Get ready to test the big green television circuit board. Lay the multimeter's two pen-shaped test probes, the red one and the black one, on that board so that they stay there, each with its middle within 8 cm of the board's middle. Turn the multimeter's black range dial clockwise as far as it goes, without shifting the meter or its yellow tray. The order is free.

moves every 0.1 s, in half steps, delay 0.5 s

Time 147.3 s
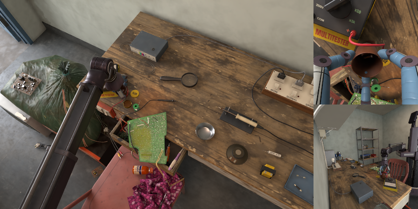C561 R431751405506599514600495493050t500469646i529517646m470518646e421690372

R508500515499452492500
R508500513499454492500
R508500513499454492500
R508498511497454492500
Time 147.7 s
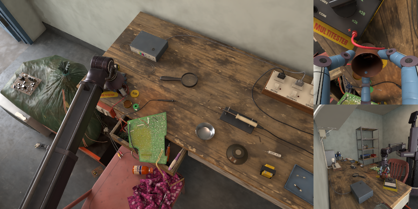C561 R431751407506599515599492511050t500469646i529517646m470518646e421690373

R508500513497452492500
R508500511497452492500
R508500511499452492500
R508498511499454492500
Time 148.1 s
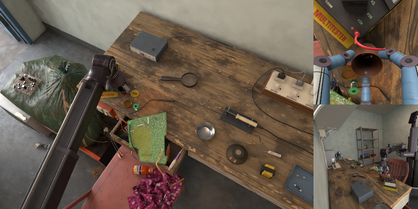C561 R433751409506599516592488538050t500469646i529517646m470517646e422690375

R508498511497454492500
R508498511497454490500
R508500511497452490500
R508500511499452492500
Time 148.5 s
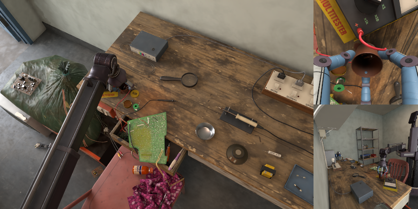C561 R434751411506599516577485562050t500469646i529517646m470517646e423690377

R508500511497452492500
R507500509497454492500
R507500509497454492500
R507498509497454492500
